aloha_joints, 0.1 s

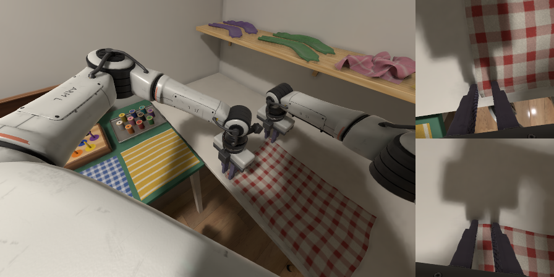R joints 84 -2 -101 44 -105 76 -100, 643 -62 796, 26 -18 -95, -50 -86 2, 24. L joints 91 24 -107 105 -93 72 -126, 396 60 793, -1 -3 -100, -46 -89 3, 24. Torso joints 314. Base. Head 24 49. Camera 140 32 1280, 60 26 -76, 41 -91 0
[1.586, 0.414, -1.869, 1.839, -1.616, 1.263, -2.198, 0.19, 1.465, -0.028, -1.762, 0.765, -1.831, 1.321, -1.749, 0.19, 0.314, 0.000, 0.000, 0.000, 0.418, 0.860]

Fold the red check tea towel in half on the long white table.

[1.582, 0.407, -1.872, 1.838, -1.621, 1.260, -2.190, 0.14, 1.460, -0.029, -1.763, 0.754, -1.827, 1.324, -1.760, 0.14, 0.313, 0.000, 0.000, 0.000, 0.418, 0.860]
